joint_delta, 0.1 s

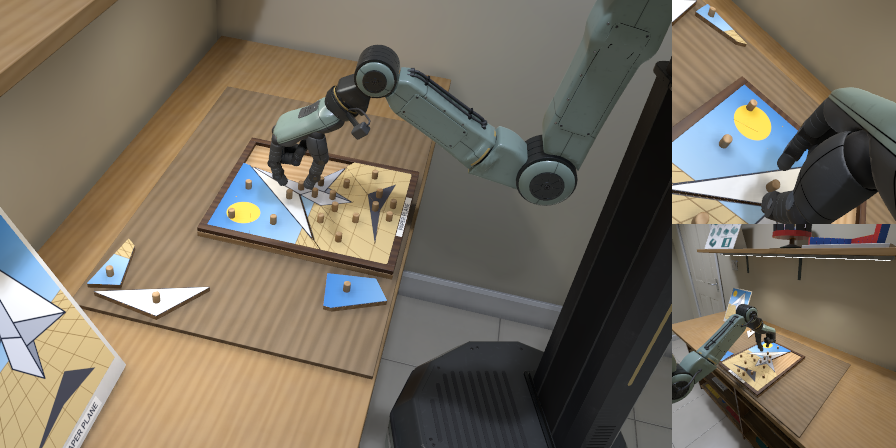R joints 14 1 119 1 -83 -2, 555 -92 85, -1 0 -100, 98 -20 -1, 15, tips 19 33 149, 20 80 150, 8 53 87, -13 48 80. Torso joints 668. Base. Camera 624 994 895, -11 -76 -64, -99 7 8

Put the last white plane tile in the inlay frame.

R430539453467514548499t500500500i501499500m500500502r500500500 B500500500
